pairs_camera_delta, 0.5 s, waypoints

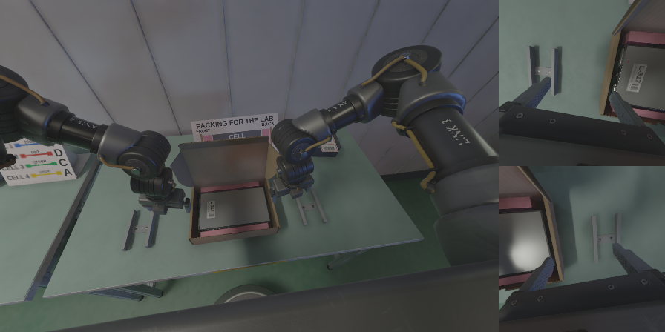R 143 97 654, 14 48 87, 95 -32 2, 110. L -264 140 620, -17 51 84, 99 10 14, 110. Camera 704, 0 -63 -78

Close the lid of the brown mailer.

R: position x=+55 y=-53 z=+9 rotation rx=+14.0 ry=-6.3 rz=+7.5 | L: position x=-67 y=-40 z=-1 rotation rx=+16.4 ry=+2.7 rz=-4.9
